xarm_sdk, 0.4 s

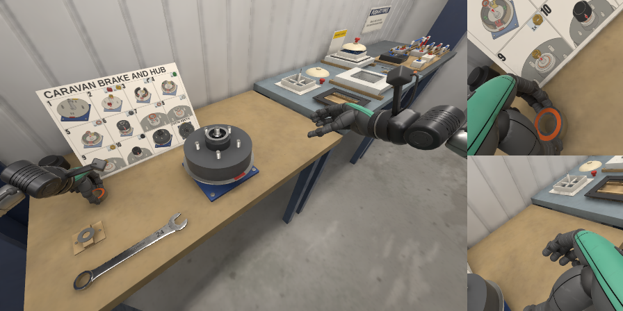R 560 -220 208, 31 75 -58, 92 -39 -1, 75, tips 15 2 125, 21 91 125, 4 92 126, -12 92 122, -28 93 108. L 471 420 18, 1 0 -100, -89 -45 -1, 43, tips 15 -17 124, 24 -74 125, 6 -75 125, -10 -40 60, -21 -40 55. Base. Head 0 36. Camera 149 0 485, 72 0 -69, 0 -100 0
right.set_servo_cartesian([560.2, -220.2, 208.1, -179.0, -54.6, 66.3])
right.set_gripper_position(660)
right.move_thumb(15.1, 2.1, 124.8)
right.move_index(21.2, 91.3, 125.4)
right.move_middle(4.3, 91.9, 125.6)
right.move_ring(-12.3, 92.2, 121.7)
right.move_little(-27.8, 93.1, 107.8)
left.set_servo_cartesian([471.0, 420.0, 17.5, -179.6, -0.2, -63.1])
left.set_gripper_position(381)
left.move_thumb(15.4, -16.9, 124.3)
left.move_index(23.7, -74.3, 125.3)
left.move_middle(6.0, -75.4, 125.4)
left.move_ring(-9.7, -39.8, 60.3)
left.move_little(-21.2, -39.5, 54.5)
base.move(0.0, 0.0, 0.0)
head.move(-0.1, 35.5)

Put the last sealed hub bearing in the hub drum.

right.move_thumb(15.2, 2.2, 124.8)
right.move_index(21.5, 91.8, 125.4)
right.move_middle(4.3, 91.8, 125.6)
right.move_ring(-12.4, 92.6, 121.7)
right.move_little(-27.9, 93.2, 108.1)
left.set_servo_cartesian([478.1, 397.2, 61.4, -179.7, -0.2, -64.0])
left.set_gripper_position(252)
left.move_thumb(16.4, -34.9, 121.3)
left.move_index(22.7, -66.0, 124.1)
left.move_middle(6.0, -66.0, 123.2)
left.move_ring(-9.8, -40.8, 57.3)
left.move_little(-21.2, -40.6, 52.5)
